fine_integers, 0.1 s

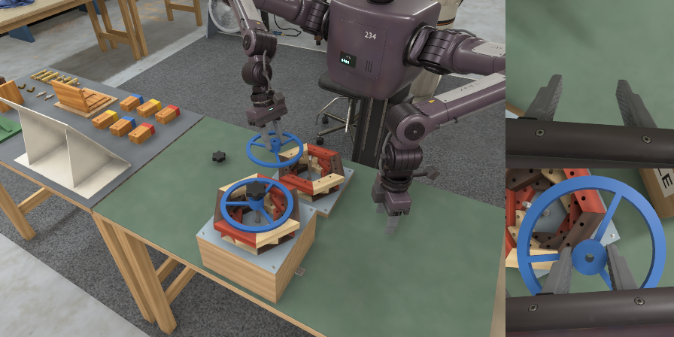R 488 -25 166, 4 33 -94, 99 -10 0, 36. L 457 341 91, 0 1 -100, 64 77 0, 60. Base. Camera 1103 593 822, -49 -58 -65, -73 68 -5
48793,-2469,16617,-21442,-19389,-3769,3563,45652,34099,9090,-10757,-29501,-79,5955,0,0,0

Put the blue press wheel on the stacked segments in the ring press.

44574,2104,16625,-19188,-21293,-3393,0,45649,34128,9083,-10746,-29509,-64,5955,0,8,0
